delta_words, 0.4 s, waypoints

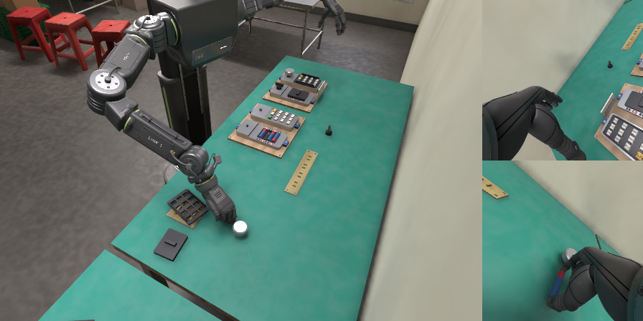R -45 742 492, 0 100 0, 73 0 -68, 29, tips 12 10 105, 13 66 106, 5 37 57, -8 34 52, -18 33 46. L 370 498 1252, 0 100 0, -69 0 73, 81, tips 13 10 103, 18 -89 104, 3 -90 105, -11 -90 102, -24 -88 86. Base. Camera 763, 0 72 70, 100 0 0

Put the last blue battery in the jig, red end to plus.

R right 24 up 33 away 60 cw 12 close 14t502512499i501489499m500500496r500500498l500501497 L right 0 B500500500
